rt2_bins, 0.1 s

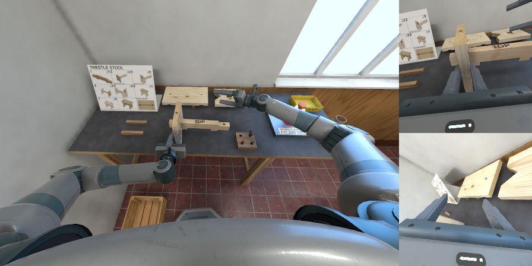R 778 -170 168, 58 77 -28, 19 -46 -87, 99. L 554 88 124, 94 -9 -34, -10 -100 -1, 26. Base. Head -4 54. Camera 129 -6 702, 58 -4 -81, -7 -100 0

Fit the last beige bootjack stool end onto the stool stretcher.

0 131 115 121 138 134 111 58 128 128 128 128 128 128 224 128 128 128 128 128
